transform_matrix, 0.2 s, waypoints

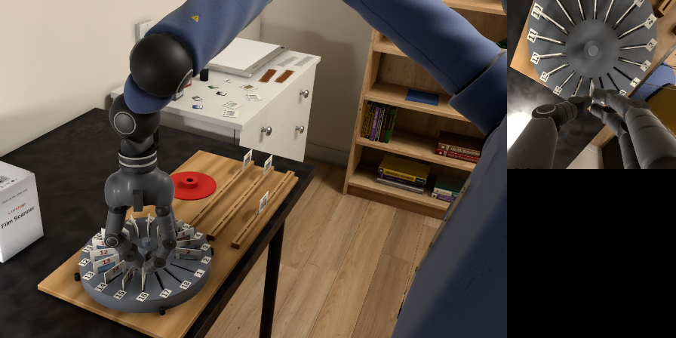R 583 244 101, -7 5 -100, -76 -65 2, 0, tips 0 -10 176, 15 10 178, -15 8 178. Camera 64 755 700, 45 -74 -50, -83 -55 7
matrix: 0.644 -0.762 -0.069 0.583 -0.761 -0.647 0.048 0.244 -0.081 0.022 -0.996 0.101; gripper: 0.000; thumb: 0.000 -0.010 0.176; index: 0.015 0.010 0.178; middle: -0.015 0.008 0.178

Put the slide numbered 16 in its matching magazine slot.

matrix: 0.637 -0.768 -0.070 0.584 -0.766 -0.641 0.049 0.243 -0.082 0.022 -0.996 0.096; thumb: 0.000 0.000 0.171; index: 0.015 0.002 0.175; middle: -0.015 0.000 0.174
